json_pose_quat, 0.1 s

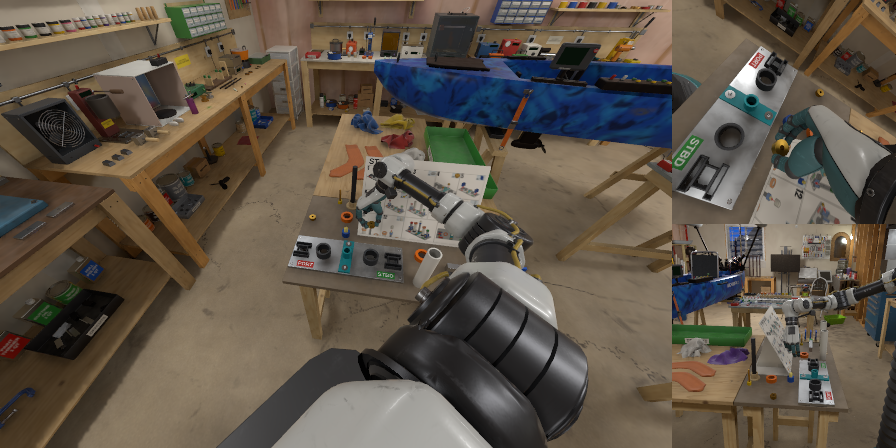R 377 -507 969, -27 -5 -96, 77 59 -25, 19, tips 16 28 124, 24 63 125, 6 62 125, -10 43 56, -22 41 51. Base. Head -41 47. Camera 51 -59 1546, 51 -45 -73, -66 -75 0
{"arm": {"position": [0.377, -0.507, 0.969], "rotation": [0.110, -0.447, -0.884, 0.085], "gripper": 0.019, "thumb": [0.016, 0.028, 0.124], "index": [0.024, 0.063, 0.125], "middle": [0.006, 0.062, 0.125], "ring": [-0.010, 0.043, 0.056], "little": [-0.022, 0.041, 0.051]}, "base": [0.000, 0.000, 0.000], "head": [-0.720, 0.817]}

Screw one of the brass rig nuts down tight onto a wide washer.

{"arm": {"position": [0.374, -0.490, 0.965], "rotation": [0.103, -0.407, -0.904, 0.077], "gripper": 0.004, "thumb": [0.018, 0.048, 0.118], "index": [0.022, 0.052, 0.122], "middle": [0.006, 0.054, 0.122], "little": [-0.021, 0.041, 0.051]}, "head": [-0.717, 0.818]}
